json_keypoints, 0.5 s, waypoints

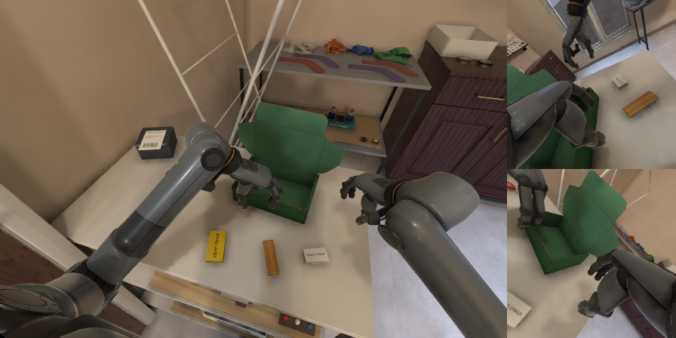R 515 -117 927, 10 4 -99, 90 42 10, 55, tips 17 12 124, 27 83 125, 6 83 124, -13 40 66. L 470 115 909, -4 -7 -100, -39 92 -5, 54, tips 17 -11 124, 27 -82 125, 6 -81 125, -13 -40 67. Base. Head 17 45. Camera 128 24 1384, 68 21 -70, 29 -96 0
{"right": {"points": [504.0, -122.0, 1046.4, 481.8, -132.6, 923.1, 549.1, -101.5, 930.9], "thumb": [16.7, 11.8, 123.9], "index": [26.8, 82.9, 124.6], "middle": [5.6, 82.8, 124.5], "ring": [-13.1, 40.1, 66.4]}, "left": {"points": [474.7, 123.8, 1028.8, 455.8, 149.5, 907.3, 484.7, 81.2, 911.0], "thumb": [16.8, -11.1, 124.1], "index": [26.8, -82.4, 125.0], "middle": [5.6, -81.2, 124.9], "ring": [-13.1, -40.3, 66.6]}, "base": [0.0, 0.0, 0.000], "head": [0.299, 0.782]}

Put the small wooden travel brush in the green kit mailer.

{"right": {"points": [504.0, -121.8, 1046.3, 483.0, -131.9, 923.2, 548.1, -101.9, 930.7], "thumb": [16.8, 12.2, 123.3], "index": [26.8, 81.1, 124.7], "middle": [5.6, 81.1, 124.5], "ring": [-13.1, 40.1, 67.2]}, "left": {"points": [422.8, 87.0, 996.2, 403.4, 110.7, 874.9, 431.9, 45.8, 878.4], "thumb": [16.8, -13.7, 123.6], "index": [26.8, -77.7, 124.8], "middle": [5.6, -78.1, 124.4], "ring": [-13.3, -40.5, 66.0]}}
